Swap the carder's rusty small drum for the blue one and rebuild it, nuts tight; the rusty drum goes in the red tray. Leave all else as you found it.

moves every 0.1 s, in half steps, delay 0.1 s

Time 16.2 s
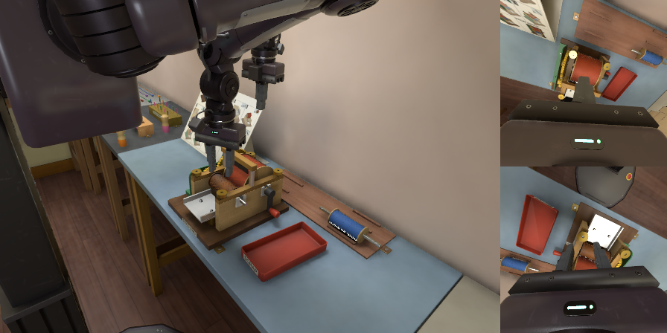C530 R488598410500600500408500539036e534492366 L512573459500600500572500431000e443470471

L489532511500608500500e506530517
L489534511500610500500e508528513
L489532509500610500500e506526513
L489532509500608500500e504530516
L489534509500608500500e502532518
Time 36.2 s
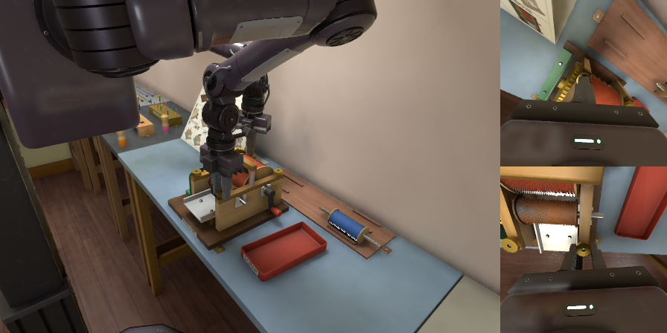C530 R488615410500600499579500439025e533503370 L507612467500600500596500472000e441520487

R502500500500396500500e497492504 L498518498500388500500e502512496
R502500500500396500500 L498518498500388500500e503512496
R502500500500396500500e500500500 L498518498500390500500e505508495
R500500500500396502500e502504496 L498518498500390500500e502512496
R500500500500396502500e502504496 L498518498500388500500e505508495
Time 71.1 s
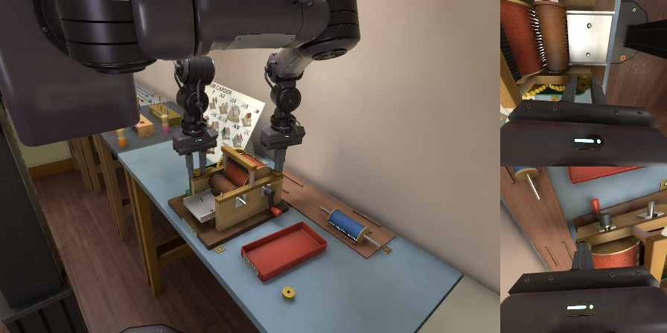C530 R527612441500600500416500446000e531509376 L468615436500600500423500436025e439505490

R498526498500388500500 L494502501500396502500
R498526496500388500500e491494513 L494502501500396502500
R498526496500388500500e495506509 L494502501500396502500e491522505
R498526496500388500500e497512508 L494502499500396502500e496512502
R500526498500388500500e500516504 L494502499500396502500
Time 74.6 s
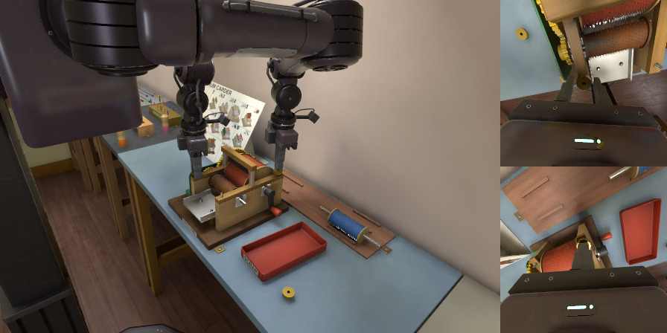C530 R527611441500600500520500402000e533514373 L468615436499600500525501403036e441501488

R498498498500608500500e497498506 L500500498498602500500e500496500
R498500498500608500500 L498502500500604500500e502498498
R498498500500608500500e497502506 L498500500500604500500e500500500
R498500496498610500500e497498506 L498498498500604500500e498500502
R498498498500610498500e499498506 L498498498500604498500e498504502
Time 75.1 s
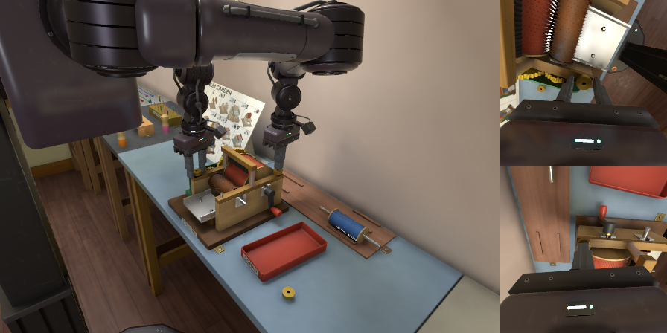C530 R527611441499600500425500433000e533514372 L468615436499600500432500426036e442499487

R496500498500610500500e497500506 L498500498500604500500e498502502
R498498500500610500500e497502506 L500498498500604500500e498504502
R498498498500608500500e497504508 L498500498500604500500
R498500498500608500500e498508502 L498500498500604500500
R500500498500606500500 L500498498500600500500
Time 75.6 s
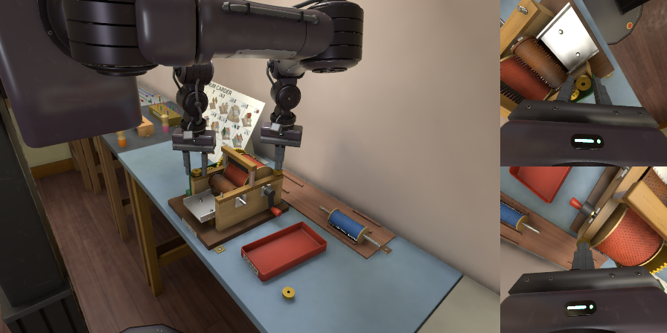C530 R527611441500600500405500531000e533514373 L467615436500600500401500517036e442498486

R498500496500590500500e498518502 L498500498500586500500
R498496498500574500500 L498498498500570500500
R498498498500566500500 L498500498500562500481e522458465
R498504498500546500500 L498500498500544500500e530444448
R498512496500520500500 L498498498500518500500
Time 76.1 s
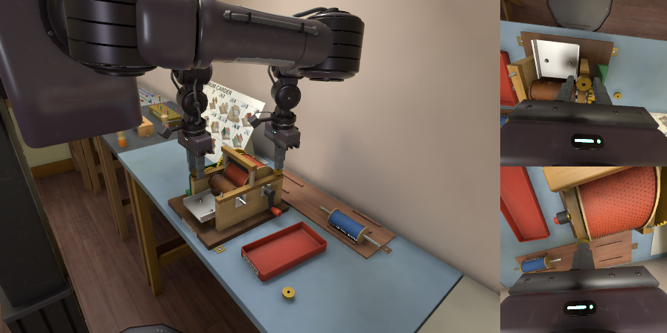C530 R527611441500600500458500591000e533518372 L468615436500600500442500581036e446490480

R498516496 L498498498
R498518500
R498518500
hold
hold
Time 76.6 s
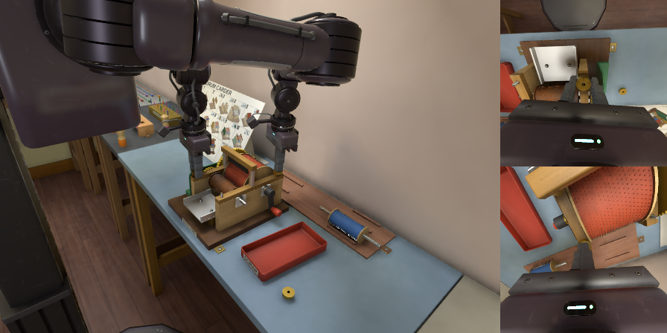C530 R527612441500600500467500594000e532519372 L468615436500600501448500586027e448486476

hold
hold
R498518500500452500500 L500500500498456500500
R498518500500406500500 L500500500498412500500
R498518500500390500500e497482512 L500500498498398500500e475548543
R498518500500388500500e496478515 L498500500500396500500e464568555
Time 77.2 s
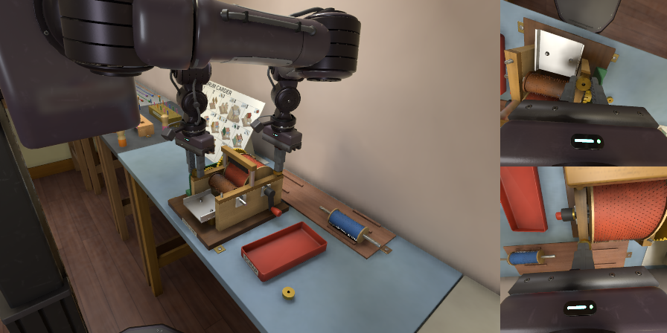C530 R527612441500600500429500571000e532518373 L468615436500600501418500557027e447488479

R496518500500388500500e494480517 L498500500500396500500
R496518500500390500500e494484517 L498500500500396500500
R496518498500388500500e494482519 L498500500500396500500
R496518498500388500500e492480517 L496500500500396500500
R496520498500388500500e488482518 L496500500500396500500
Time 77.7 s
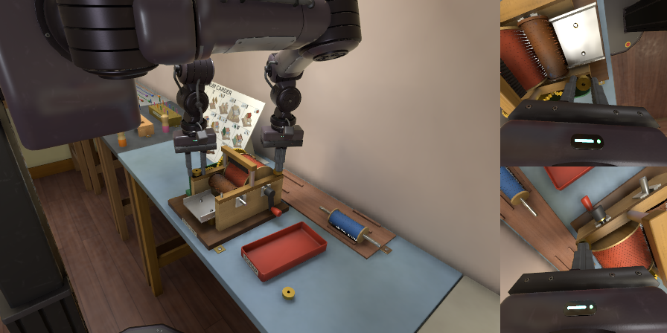C530 R527612441500600500403500474000e531509375 L468615436499600501408500461027e441501488

R496520498500388500500e492482517 L496500500500398500500
R496520498500388500500e488482520 L496500500500396500500
R498520496500388500500e493494511 L496500500500396500500
R498520496500388500500e497510506 L496500500500396500500
R498520496500388500500e497508508 L496500500500396500500
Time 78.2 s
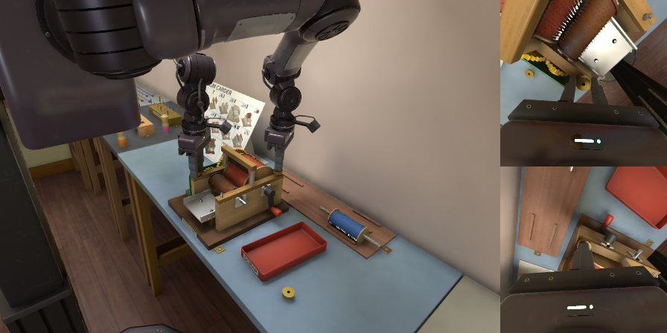C530 R527612441500600500473500404000e529502378 L468615436499600500482500402027e437509491

R498520496500388500500e497508508 L494500499500396500500
R498520496500388500500e497512506 L494500499500398500500e492518501
R500520496500388500500e495512509 L494500499500398502500
R500520496500388500500e498512504 L496500498500396502500
R500520496500390500500e498514504 L496500498500396502500
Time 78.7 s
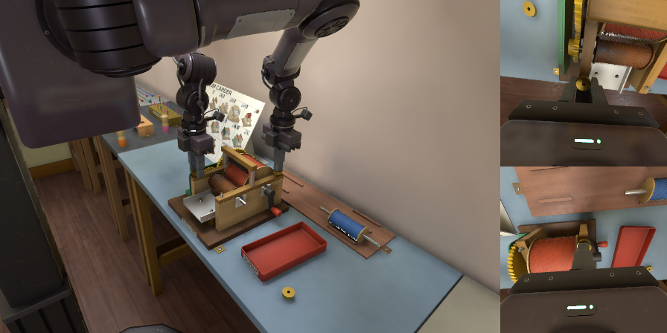C530 R527612441500600500570500429000e529501379 L468615436500600500572500431027e434514493

R500520498500390500500e500514504 L496500497500396502500
R500520498500388500500e499514506 L496500497500396502500e498508500
R500520498500388500500e497514506 L496500497500398502500e502494502
R500520498500388500500e498514504 L496500497500396500500
R500520498500388500500e498516504 L498500496500396500500e498508500
